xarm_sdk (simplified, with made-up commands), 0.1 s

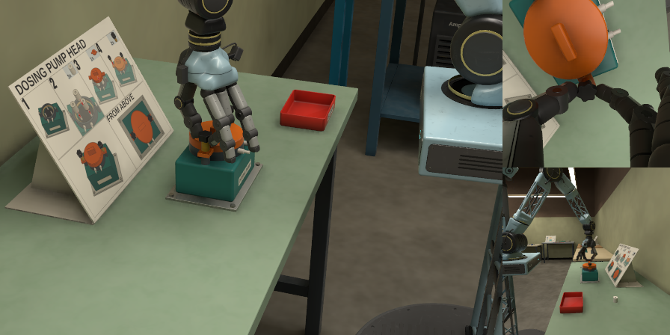R 585 188 150, -1 0 -100, -85 52 1, 22, tips 0 -24 175, 30 99 175, 0 22 177, -30 94 176. Camera 248 1566 856, 15 -86 -48, -98 -19 3
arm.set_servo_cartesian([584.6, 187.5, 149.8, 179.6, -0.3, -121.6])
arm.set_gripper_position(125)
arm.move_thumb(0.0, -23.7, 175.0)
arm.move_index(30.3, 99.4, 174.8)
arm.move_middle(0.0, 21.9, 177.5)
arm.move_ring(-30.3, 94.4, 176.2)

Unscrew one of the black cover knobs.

arm.set_servo_cartesian([584.9, 187.3, 150.6, 179.8, -0.1, -98.0])
arm.set_gripper_position(42)
arm.move_thumb(0.0, -11.3, 170.6)
arm.move_index(30.3, 98.9, 175.0)
arm.move_middle(0.0, 0.3, 168.9)
arm.move_ring(-30.3, 94.0, 176.3)
